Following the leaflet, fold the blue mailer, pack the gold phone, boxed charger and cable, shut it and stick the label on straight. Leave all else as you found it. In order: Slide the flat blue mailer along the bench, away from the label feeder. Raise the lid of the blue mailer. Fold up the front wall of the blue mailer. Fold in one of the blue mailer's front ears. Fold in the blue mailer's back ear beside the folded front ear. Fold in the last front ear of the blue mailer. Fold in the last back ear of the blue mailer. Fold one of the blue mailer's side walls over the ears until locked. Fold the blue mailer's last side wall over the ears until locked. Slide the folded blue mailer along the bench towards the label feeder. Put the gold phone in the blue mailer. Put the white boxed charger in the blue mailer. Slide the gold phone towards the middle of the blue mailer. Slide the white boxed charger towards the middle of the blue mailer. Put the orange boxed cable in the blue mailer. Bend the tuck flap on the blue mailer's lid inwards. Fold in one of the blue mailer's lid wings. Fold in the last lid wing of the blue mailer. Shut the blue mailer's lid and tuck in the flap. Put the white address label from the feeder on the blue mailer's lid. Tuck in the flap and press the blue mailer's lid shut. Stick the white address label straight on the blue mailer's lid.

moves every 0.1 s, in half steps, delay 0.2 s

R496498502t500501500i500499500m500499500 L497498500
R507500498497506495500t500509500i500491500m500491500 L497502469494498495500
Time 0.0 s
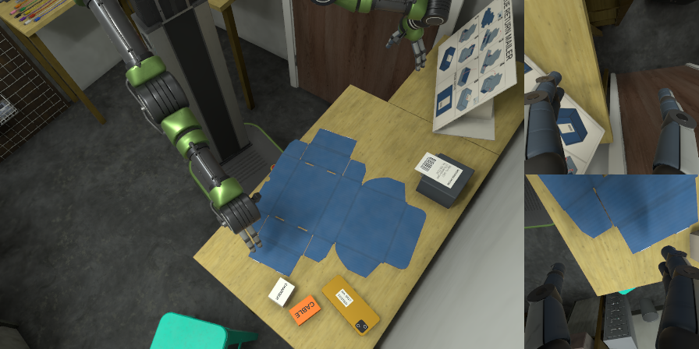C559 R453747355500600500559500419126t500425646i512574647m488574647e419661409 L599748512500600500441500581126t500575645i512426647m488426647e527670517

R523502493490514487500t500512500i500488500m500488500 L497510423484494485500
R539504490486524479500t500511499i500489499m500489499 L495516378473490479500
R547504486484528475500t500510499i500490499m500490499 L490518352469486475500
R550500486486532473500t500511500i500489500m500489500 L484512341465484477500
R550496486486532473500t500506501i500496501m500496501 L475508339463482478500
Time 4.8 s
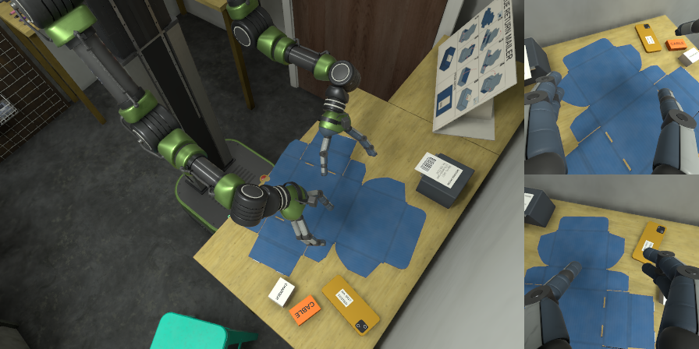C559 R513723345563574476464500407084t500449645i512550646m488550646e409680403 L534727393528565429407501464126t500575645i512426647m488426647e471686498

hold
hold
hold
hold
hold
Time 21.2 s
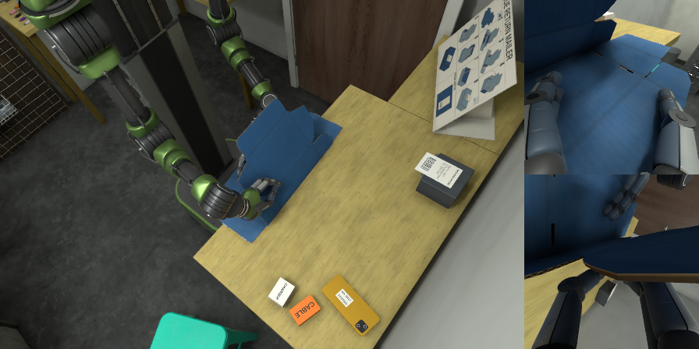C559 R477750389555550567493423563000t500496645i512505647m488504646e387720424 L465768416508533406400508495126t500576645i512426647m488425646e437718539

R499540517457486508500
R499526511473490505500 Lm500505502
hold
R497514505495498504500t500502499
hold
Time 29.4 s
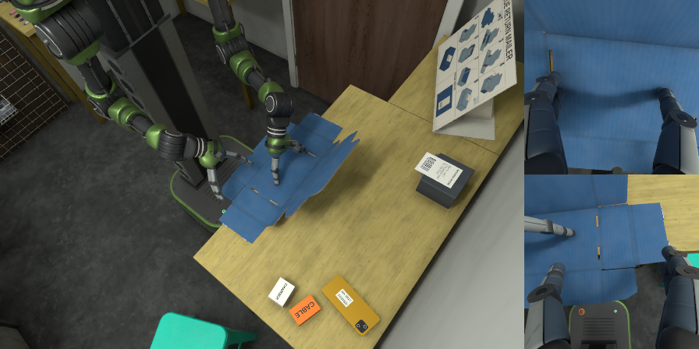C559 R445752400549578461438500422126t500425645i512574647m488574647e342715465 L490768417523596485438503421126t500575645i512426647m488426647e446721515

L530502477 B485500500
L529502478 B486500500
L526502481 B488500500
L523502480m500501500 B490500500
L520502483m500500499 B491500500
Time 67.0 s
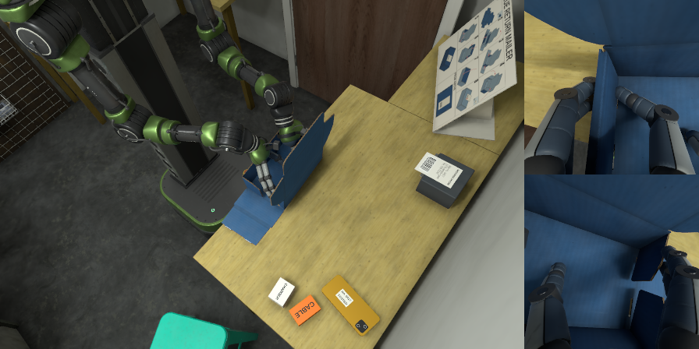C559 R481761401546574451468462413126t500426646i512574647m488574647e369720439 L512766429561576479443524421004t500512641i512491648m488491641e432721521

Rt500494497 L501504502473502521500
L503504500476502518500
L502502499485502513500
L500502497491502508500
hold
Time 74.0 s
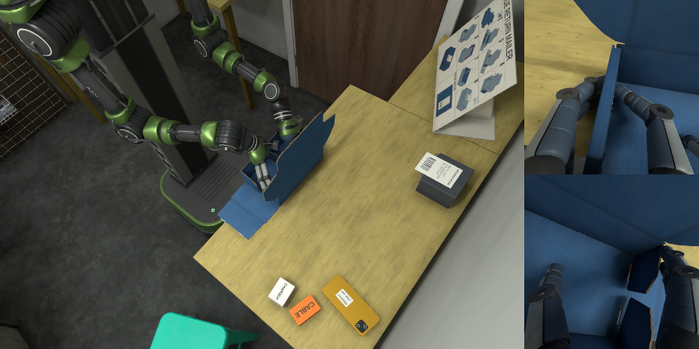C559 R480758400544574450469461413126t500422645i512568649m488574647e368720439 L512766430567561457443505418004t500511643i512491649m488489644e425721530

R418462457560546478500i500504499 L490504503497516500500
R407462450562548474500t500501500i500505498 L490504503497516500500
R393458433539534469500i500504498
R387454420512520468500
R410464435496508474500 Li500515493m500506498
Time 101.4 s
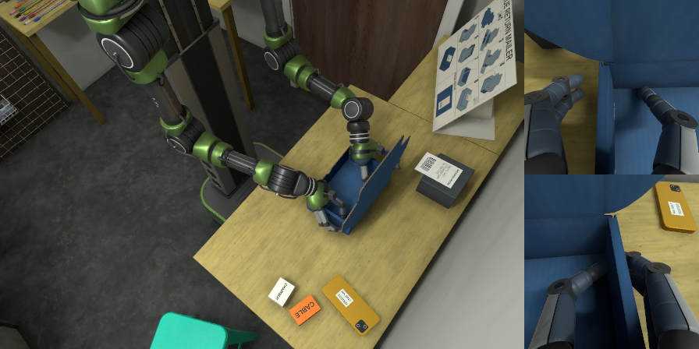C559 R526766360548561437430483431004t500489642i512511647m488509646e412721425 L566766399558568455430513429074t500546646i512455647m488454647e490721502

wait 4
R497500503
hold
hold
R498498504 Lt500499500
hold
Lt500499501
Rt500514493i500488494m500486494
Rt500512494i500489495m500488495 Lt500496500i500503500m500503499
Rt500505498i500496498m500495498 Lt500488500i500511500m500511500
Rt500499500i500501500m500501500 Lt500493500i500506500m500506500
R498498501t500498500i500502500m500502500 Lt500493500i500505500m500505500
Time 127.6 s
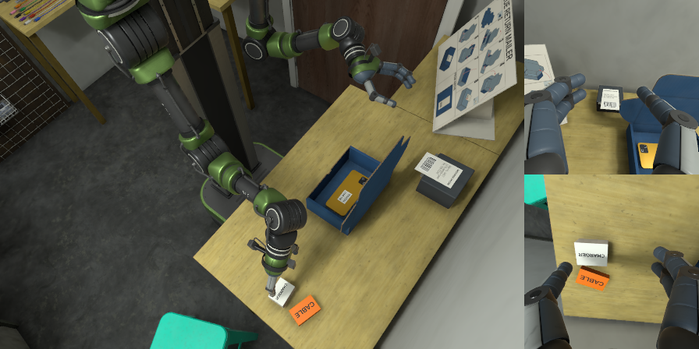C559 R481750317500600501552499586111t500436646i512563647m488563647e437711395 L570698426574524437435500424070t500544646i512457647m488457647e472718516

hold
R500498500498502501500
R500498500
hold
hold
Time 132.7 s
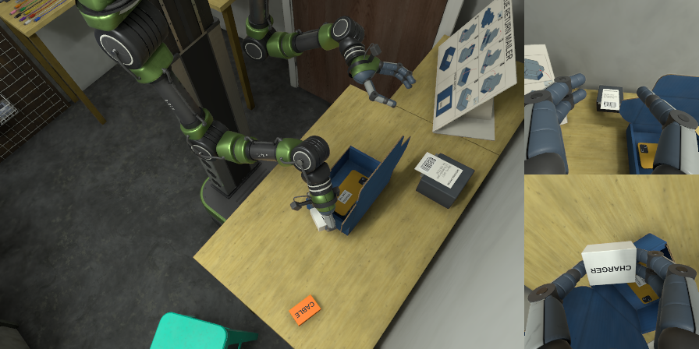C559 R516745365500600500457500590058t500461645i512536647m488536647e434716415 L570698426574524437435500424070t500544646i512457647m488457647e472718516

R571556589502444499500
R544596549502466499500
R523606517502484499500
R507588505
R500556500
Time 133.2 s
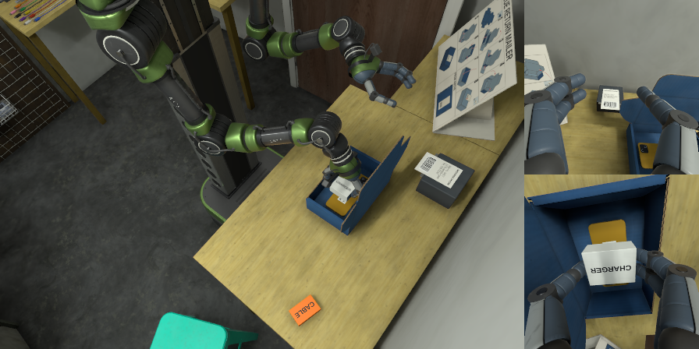C559 R531753385500600500425500566058t500461645i512536647m488536647e437716418 L570698426574524437435500424070t500544646i512457647m488457647e472718516

hold
hold
hold
hold
hold
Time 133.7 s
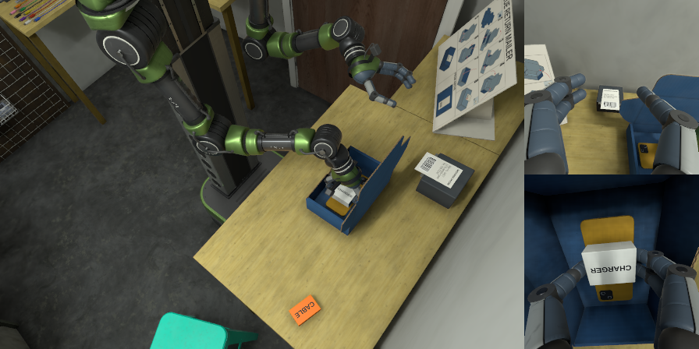C559 R532762385500600500424500565058t500461645i512536647m488536647e435716418 L570698426574524437435500424070t500544646i512457647m488457647e472718516

hold
hold
R499498498
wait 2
Rt500506499i500495499m500495499
Rt500501500i500499500m500499500
Rt500499500i500502500m500502500
Rt500498500i500503500m500503500
Rt500497500i500504500m500504500
Rt500492500i500508500m500508500
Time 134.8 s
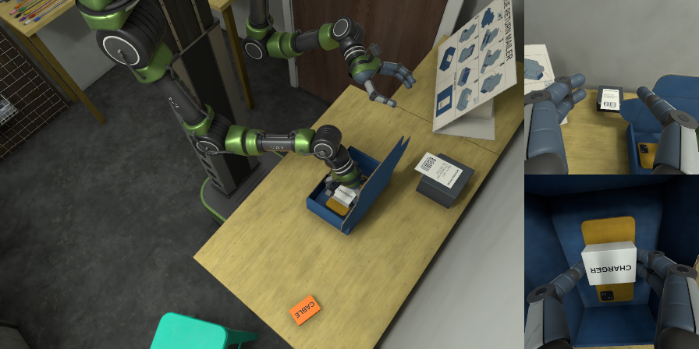C559 R532762384500600500424500565063t500459645i512539647m488539647e436716418 L570698426574524437435500424070t500544646i512457647m488457647e472718516

Rt500485500i500515500m500516500
Rt500479500i500522500m500522500
Rt500478500i500521500m500521500
Ri500516499m500516499
Ri500509499
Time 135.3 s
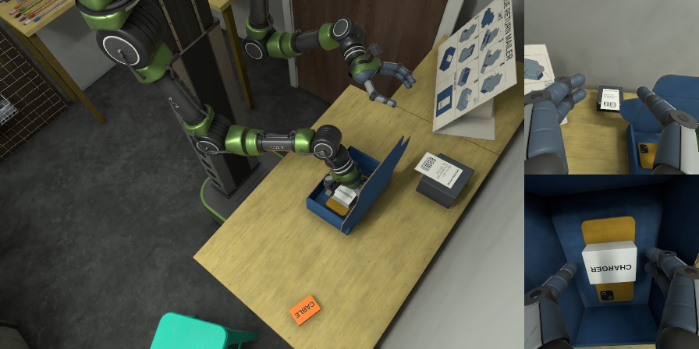C559 R532762384500600500424500565108t500436646i512561648m488561648e436716418 L570698426574524437435500424070t500544646i512457647m488457647e472718516

Ri500507498m500507498
Rt500495498i500507498m500507498
Rt500494498i500507498m500507498
R494472502t500493498i500507498m500507498
R488420508i500507498m500507498
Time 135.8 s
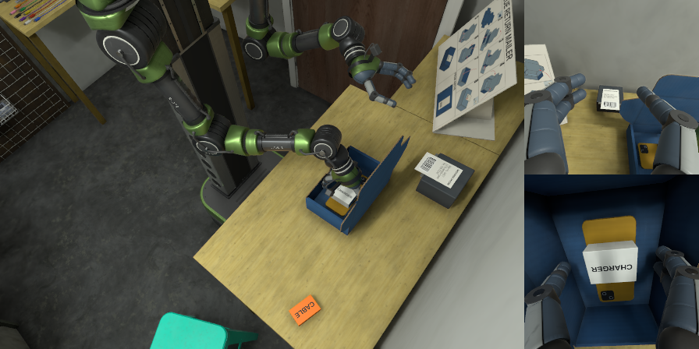C559 R532762384501600500424501565118t500433647i512568647m488568647e435716418 L570698426574524437435500424070t500544646i512457647m488457647e472718516

R466390497t500492497
R428396475t500491497
R392432448t500490496i500507497m500507497
R367466424t500489496
R358486411501506502500t500489496i500508497
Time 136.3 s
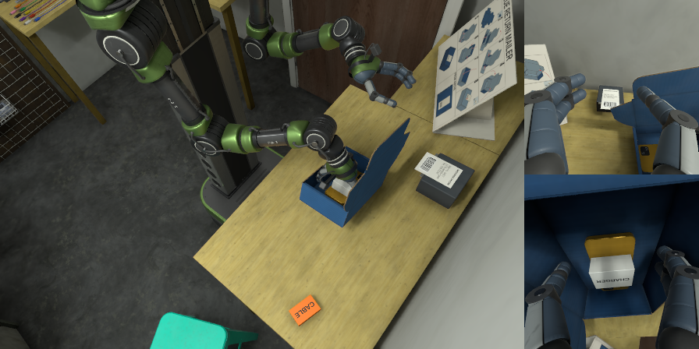C559 R524747382501600500424500565119t500433647i512568648m488569647e431717419 L571698427574524437435500424070t500544646i512457647m488457647e472718516

R354496404503516503500t500488495m500508497
R362496397508538506500t500488495i500509497
R375492391512566508500t500488495m500509497
R391488382513588510500t500487494i500510496
R408484374513602510500
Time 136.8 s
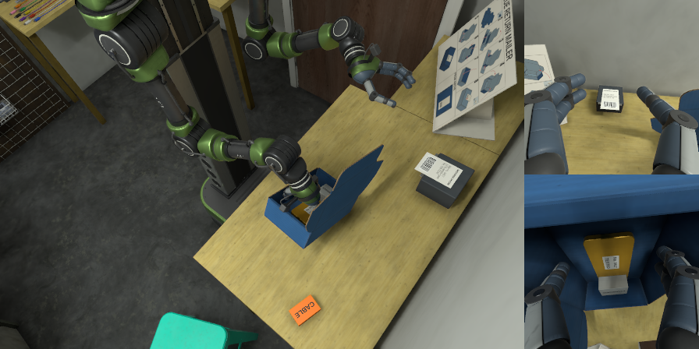C559 R497746363499600504436496577120t500431646i512568647m488569647e420719420 L570698426574524437435500424070t500544646i512457647m488457647e472718516

R430486363509608508500i500511496m500509496
R453492356506610508500t500487495m500510496
R482504352502610506500t500487495
R509516353498610507500i500512495m500510496
R528526358494610508500t500487495
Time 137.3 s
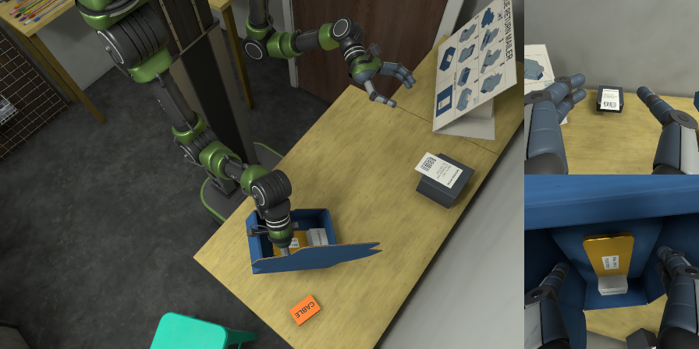C559 R484745337500599513501487599121t500430646i512568647m488569647e429716407 L570698426574524437435500424070t500544646i512457647m488457647e472718516

R541534360489610509500i500513495m500511496
R546536366484606509500t500486494
R547536373482602510500i500513495m500511496
R543530390482588510500
R527518427485560507500
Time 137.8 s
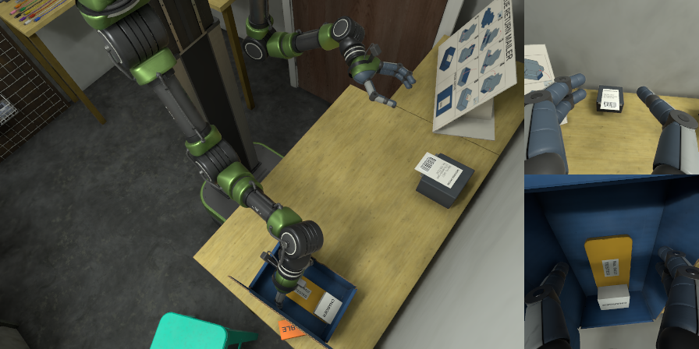C559 R491752309502600507568493573123t500430646i512569647m488569647e447704385 L570698426574524437435500424070t500544646i512457647m488457647e472718516

R513506463
Rt500486493m500511495
hold
Rt500485493i500513494
hold
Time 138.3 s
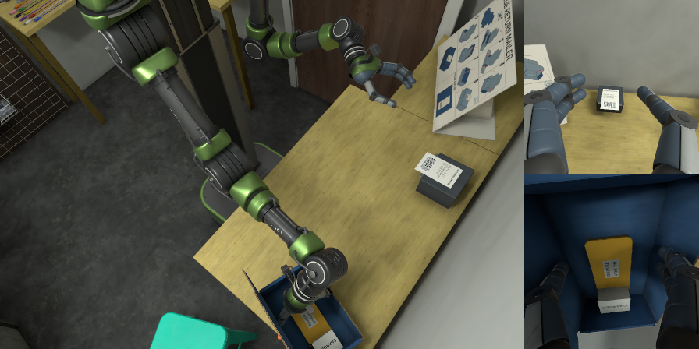C559 R495754300500600500585500553123t500430646i512570647m488570646e454694376 L570698426574524437435500424070t500544646i512457647m488457647e472718516

R501494502500502500500
R505482509
R511474522t500484493i500513495m500511496
R522476541
R531484558
R536490567t500484493
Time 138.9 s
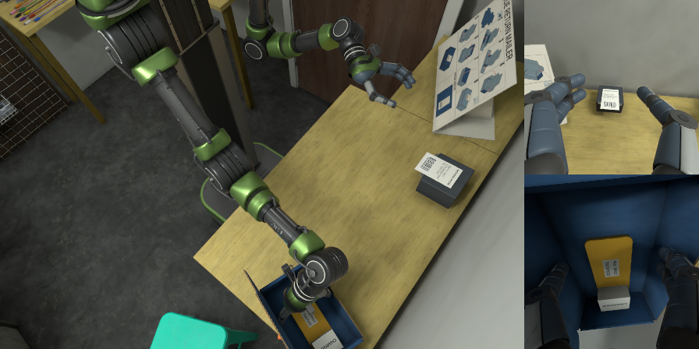C559 R496752301500600500585500552123t500430645i512569646m488570646e454695377 L570698426574524437435500424070t500544646i512457647m488457647e472718516

R537494571
R538496572500498500500
R537498574500494500500i500514495
R532498575500484500500i500515494m500512496
R525498579500472500500i500515494
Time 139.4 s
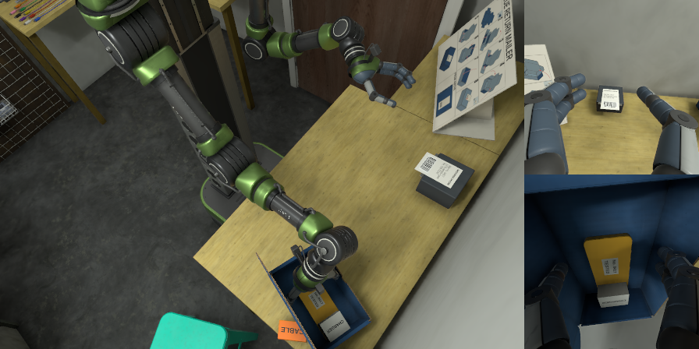C559 R503751314500600500585500553123t500429645i512569647m488569647e456699384 L570698426574524437435500424070t500544646i512457647m488457647e472718516

R515498579500460500500
R508500577500452500500
R499500572500448500500i500516494m500513495
R495502568500446500500
R491502563498446501500t500484493
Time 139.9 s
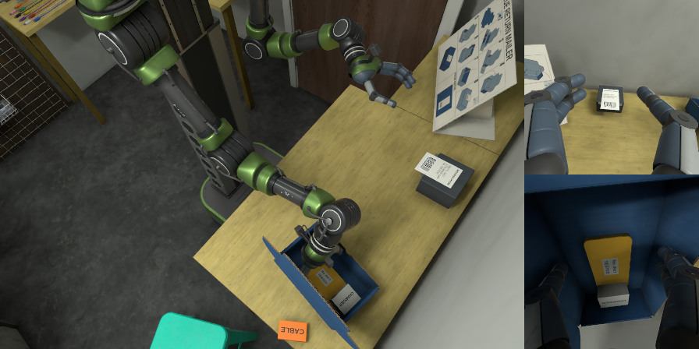C559 R507751328500600500572500570123t500429645i512569647m488569647e451706395 L570698426574524437435500424070t500544646i512457647m488457647e472718516

R488502560498446501500i500516493
R488502557498446501500
R490502556500446500500m500512494
R493502553500446500500t500483492
R497502552500446500500i500516492m500513494
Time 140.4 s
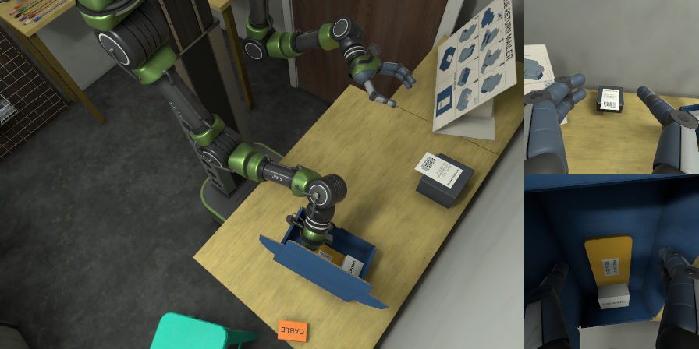C559 R506752340500600500542500591123t500430646i512570647m488570647e442713405 L570698426574524437435500424070t500544646i512457647m488457647e472718516

R503500550500446500500
R509500550500446500500
R513500549500446500500t500483492
R518500548500446500500
R521500546500446500500
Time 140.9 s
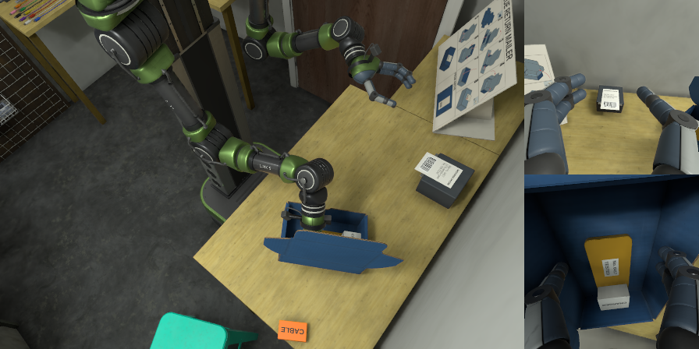C559 R506753350500600500506500600123t500429646i512569647m488570646e435716412 L570698426574524437435500424070t500544646i512457647m488457647e472718516

R525500544500446500500i500517493
R529498543499446498500
R532500544499446498500
R536500545499446498500
R537500547499446498500t500482491
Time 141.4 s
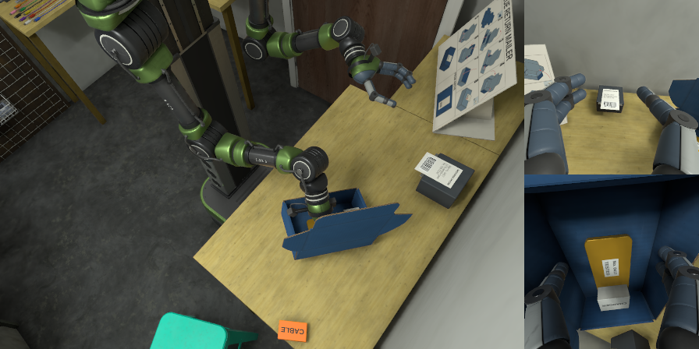C559 R511753359500600501470499595123t500429646i512570647m488570646e431717415 L570698426574524437435500424070t500544646i512457647m488457647e472718516

R540498550500446500500
R543498553500446500500i500517492
R545500556499448498500m500514495
R549500561499452498500
R550500562499464498500
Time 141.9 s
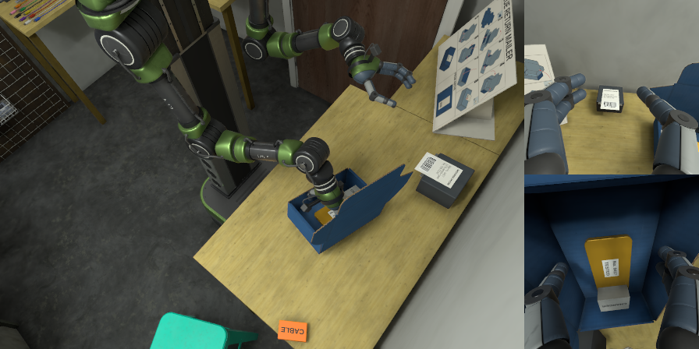C559 R519753368500600501438499578123t500429646i512570647m488570647e432717416 L570698426574524437435500424070t500544646i512457647m488457647e472718516

R549502561499478498500
R540514550500488500500i500517493
R528524536t500481491
R514536520
R502538506m500513494
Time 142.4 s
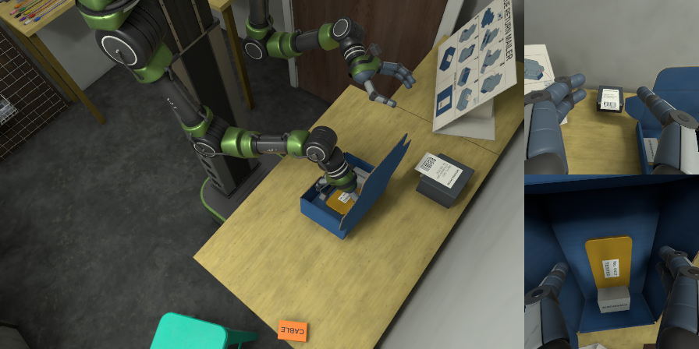C559 R529755379500600500423499564123t500430646i512570646m488570647e435716417 L570698426574524437435500424070t500544646i512457647m488457647e472718516

R496528501
R496514498
Rt500480490
hold
Rm500513494
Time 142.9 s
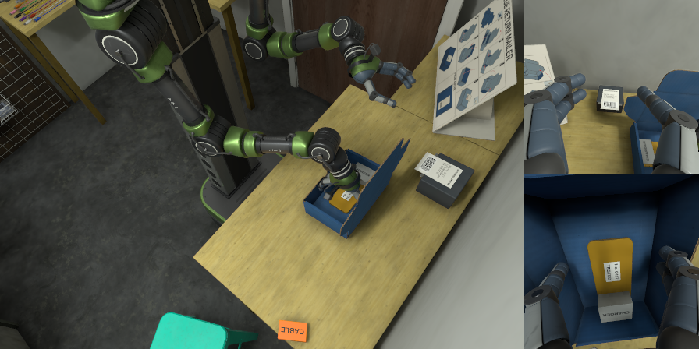C559 R530759380499600501423498564124t500430646i512571646m488570647e436716417 L570698427574524437435500424070t500544646i512457647m488457647e472718516

hold
Rt500497497i500500498m500499498
R493502501t500509499i500489500m500488500
R494496500t500512501i500487501m500486501
R496492501t500515501i500486501m500486501
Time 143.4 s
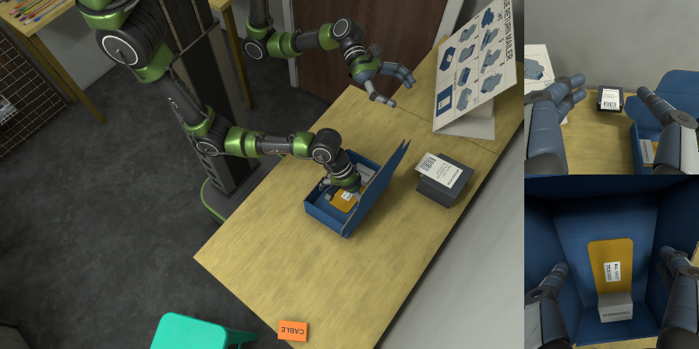C559 R530760380498600502423498564122t500430645i512569646m488569646e436716417 L570698426574524437435500424070t500544646i512457647m488457647e472718516

Rt500505501i500497501m500496501
Rt500508501i500494501m500494501
R501498504t500504500i500496500m500497500
R512500514500502500500t500503500i500498500
R521504524t500499499i500501499m500501499
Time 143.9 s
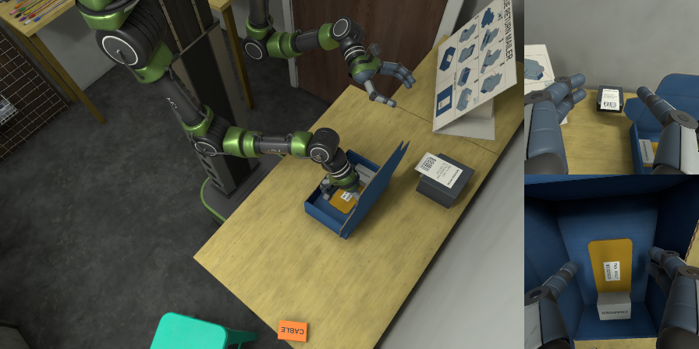C559 R529759380500600500423499564092t500446646i512555647m488554647e435716417 L570698426574524437435500424070t500544646i512457647m488457647e472718516

R529506531500502500500t500501500i500499500m500499500
R530506535500502500500t500506500i500495500m500495500
R530506535500504500500t500501500i500498500m500499500
R530506535t500498500m500501500
R533506535501504502500
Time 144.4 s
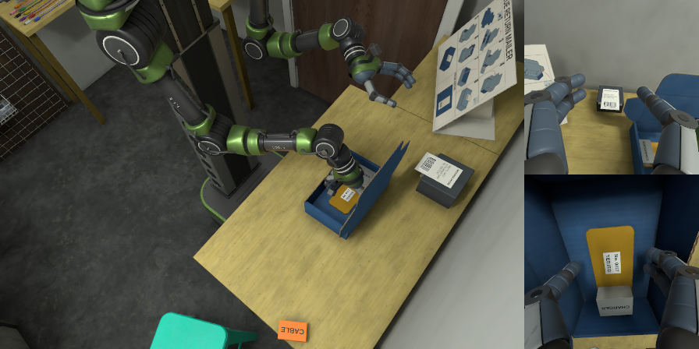C559 R534761385499600500424499565084t500450646i512551647m488550647e438715418 L570698426574524437435500424070t500544646i512457647m488457647e472718516

R530506532
R519502523
hold
R501500504
hold
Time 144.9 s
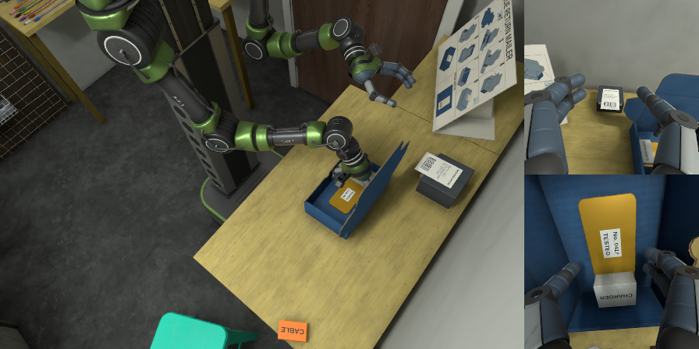C559 R540762391498600501425498566088t500447646i512552647m488552647e443714419 L570698426574524437435500424070t500544646i512457647m488457647e472718516

hold
R498508501t500501500i500499500m500498500
R496518501t500504500i500496500m500495500
R496526501500498500500
R494528502t500504500i500495500m500495500
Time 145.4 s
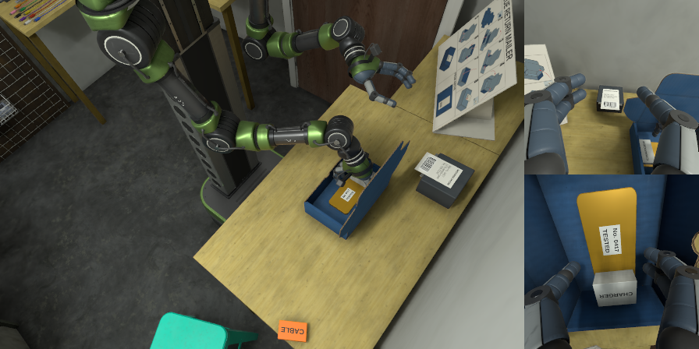C559 R540763391499600501425498566085t500448646i512550647m488550647e443714419 L570698426574524437435500424070t500544646i512457647m488457647e472718516

R496520501t500504500i500495500m500495500
R496512501t500504500i500495500m500495500
Rt500505500i500495500m500495500
Rt500505500i500495500m500495500
Rt500505500i500495500m500495500
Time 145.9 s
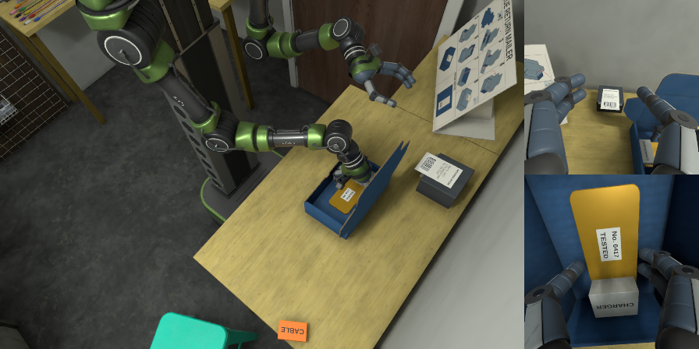C559 R540767391498600501425498566071t500454646i512543647m488543647e442714419 L570698426574524437435500424070t500544646i512457647m488457647e472718516

Rt500499500i500500499m500501500
R498504501t500503500i500498500m500497500
R498508501t500507499i500495499m500494499
Rt500511499i500493500m500492500
R497506500i500493500
R497506500m500492500
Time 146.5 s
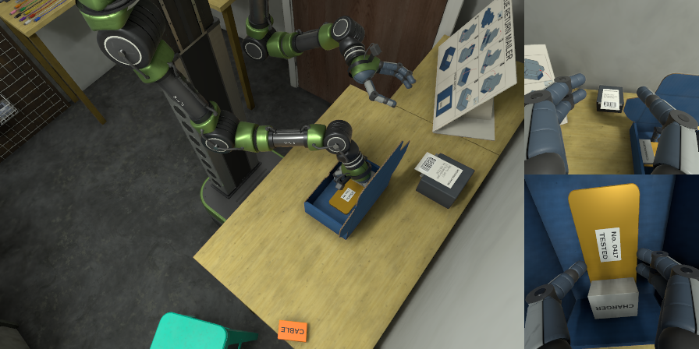C559 R540767391499600501425498566067t500457645i512541646m488541646e442714419 L570698426574524437435500424070t500544646i512457647m488457647e472718516

Rt500509499
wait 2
Rt500514499i500488499m500487499
R497504500t500519497i500484498m500483498
R496500498
R493498495t500521497i500483498m500482498
R487496490
R479502484i500485499
R475504477500500500500m500487498
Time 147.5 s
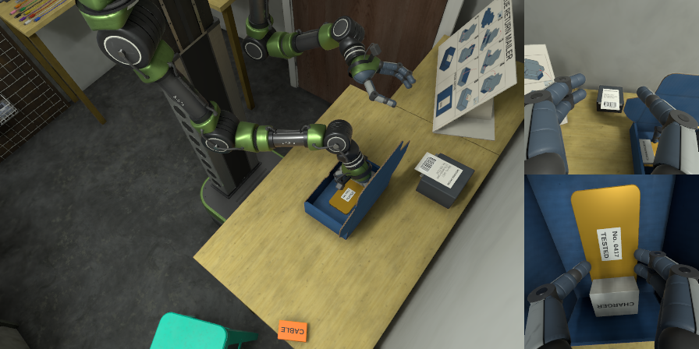C559 R539766391499600501425498566052t500466644i512536646m488536646e442714419 L570698427574524437435500424070t500544646i512457647m488457647e472718516

R474506475t500515497i500487498m500486498
R475508477t500516497i500486498
R476510481m500485497
hold
hold
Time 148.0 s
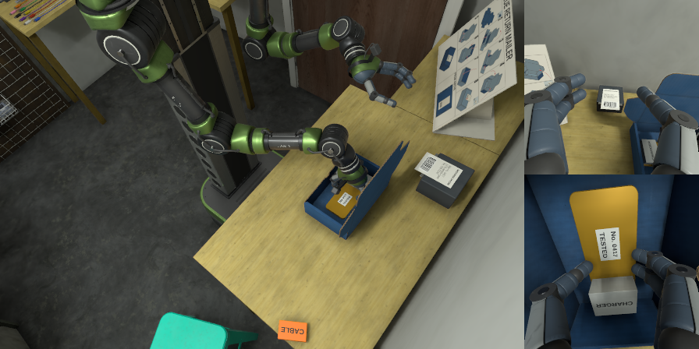C559 R536766387499600501425499566052t500465644i512535646m488535646e439715418 L570698427574524437435500424070t500544646i512457647m488457647e472718516

hold
hold
R493506498499500498500
R493502498t500509499i500492499m500492499
R493498498t500496501i500504500m500504500
R496494498499500498500t500487501i500512500m500512500
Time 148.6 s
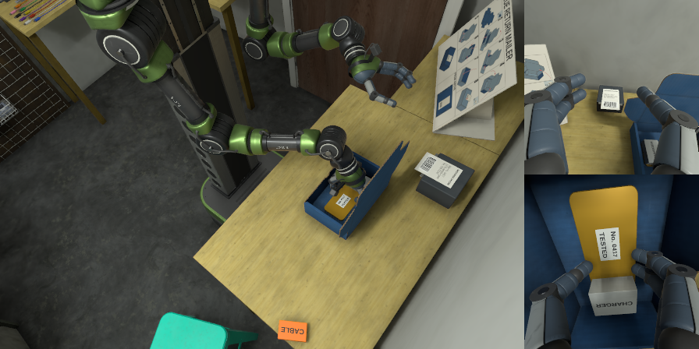C559 R535766386499600501425499566052t500465645i512535646m488535646e438715418 L571698427574524437435500424070t500544646i512457647m488457647e472718516

R497490497t500485500i500514500m500514500
R499486498t500485500i500511500
R502482499t500494500i500505500
R504482502t500499500i500501500m500501500
R512488514t500502500
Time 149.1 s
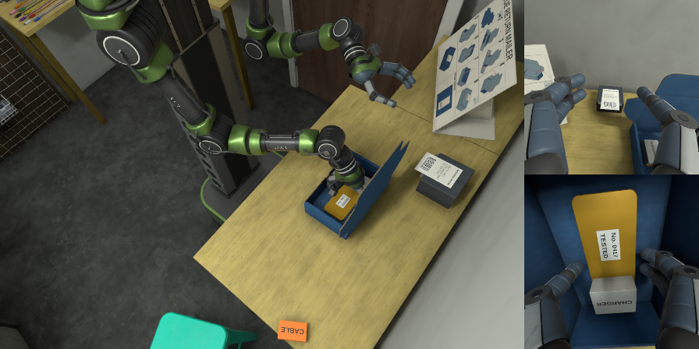C559 R535764386500600501425500566082t500449645i512548646m488548646e438716418 L570698426574524437435500424070t500544646i512457647m488457647e472718516

R522492526
R530496538
R536498543
R536500545
R536498543
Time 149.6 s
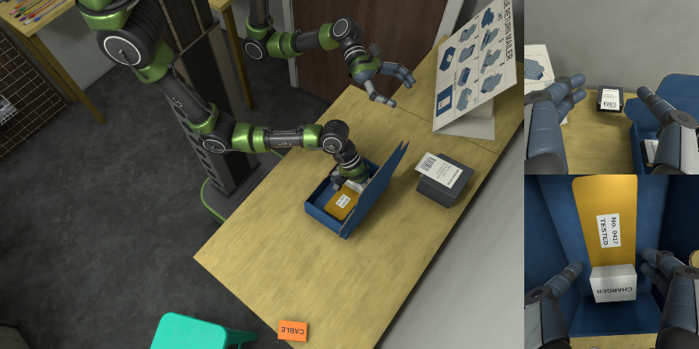C559 R539763390500600500425500566080t500451645i512548646m488548646e441715419 L570698426574524437435500424070t500544646i512457647m488457647e472718516

R524498532
hold
hold
hold
hold
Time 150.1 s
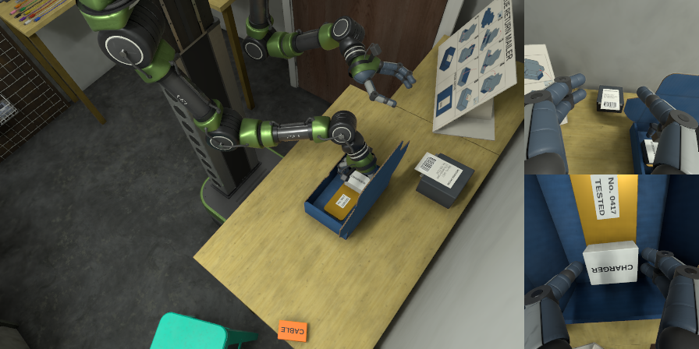C559 R544763396500600500425500566080t500451645i512548646m488548646e445713420 L570698426574524437435500424070t500544646i512457647m488457647e472718516

Rt500505500i500495500m500495500
hold
Rt500506500i500495500m500495500
Rt500505500i500495500m500495500
Rt500505500i500495500m500495500
Rt500505500i500495500m500495500
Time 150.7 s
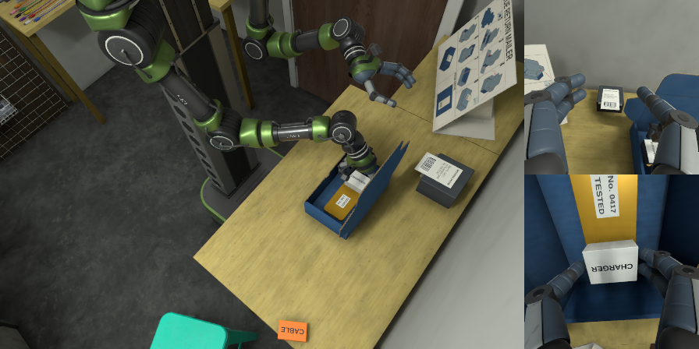C559 R544763396500600500425500566069t500457645i512543646m488543646e445713420 L570698426574524437435500424070t500544646i512457647m488457647e472718516

Rt500505500i500495500m500495500
Rt500500501i500499500m500499500
Rt500503500i500498500m500498500
Rt500507499i500496500m500495500
Rt500510498i500493499m500493499
hold
Rt500509499i500492499m500492499
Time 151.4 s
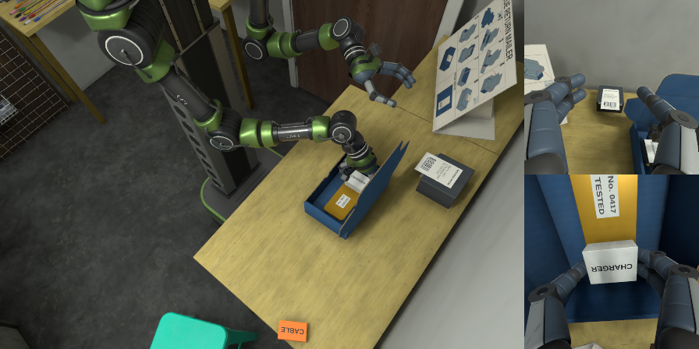C559 R544763396500600500425500566060t500462645i512539646m488539647e445713420 L570698426574524437435500424070t500544646i512457647m488457647e472718516

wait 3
R496496498
R493494495
R485492486
R479494478
R475498474
R475500474
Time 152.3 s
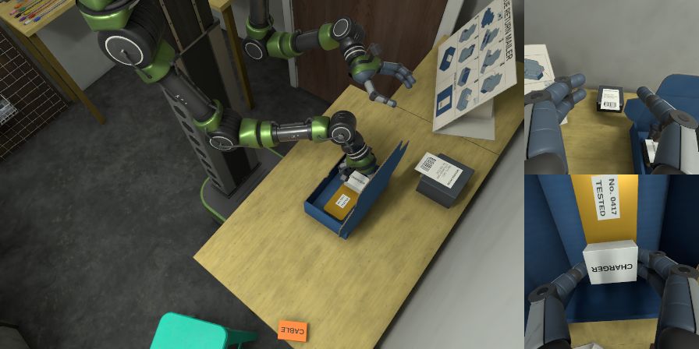C559 R543762395500600500425500566059t500462645i512538646m488538646e444714419 L570698426574524437435500424070t500544646i512457647m488457647e472718516

R479502478
R485504486
R491504492
hold
hold
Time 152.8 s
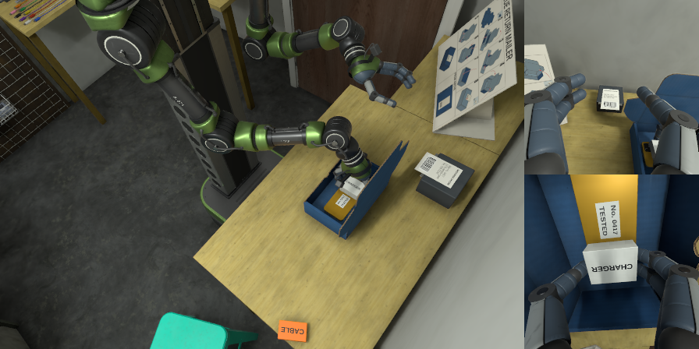C559 R539763391500600501425500566059t500462645i512538646m488538646e441715419 L570698426574524437435500424070t500544646i512457647m488457647e472718516

hold
Rt500507500i500494500m500494500
Rt500502500i500498500m500498500
Rt500499500i500501500m500501500
Rt500498500i500502500m500502500
Rt500497500i500503500m500503500
Rt500496500i500504500m500504500
Rt500490500i500510500m500509500
Ri500508500
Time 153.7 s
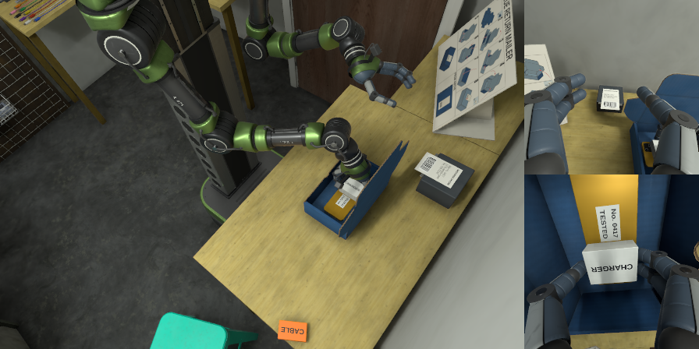C559 R539763390500600501425500566066t500458645i512541646m488541647e441715419 L570698426574524437435500424070t500544646i512457647m488457647e472718516

hold
hold
R497490503
R494448505500502500500
R484404503500504500500
